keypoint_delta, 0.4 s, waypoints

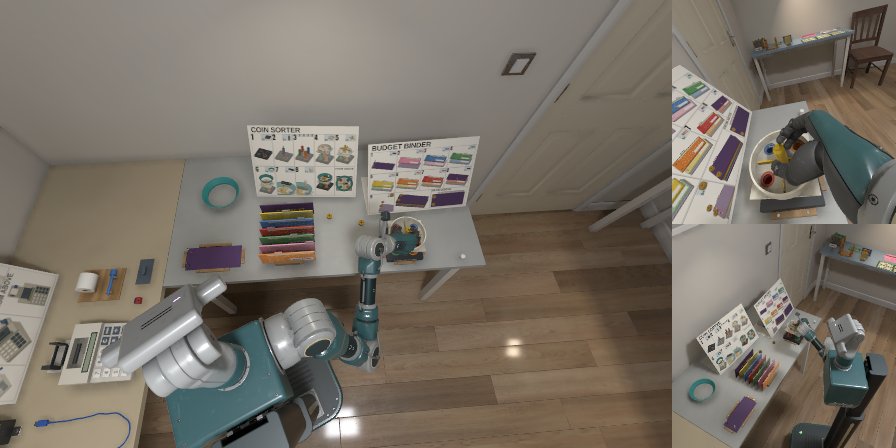R 256 992 482, 21 68 71, 96 0 -28, 25, tips 15 27 125, 24 68 126, 7 67 125, -10 42 57, -22 42 51. Base. Camera 1151, 1 89 45, 100 -1 0

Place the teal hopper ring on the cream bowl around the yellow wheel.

R414483517470514487493508498t500494500i500504500m500505500r500498507l500498505 B500500500
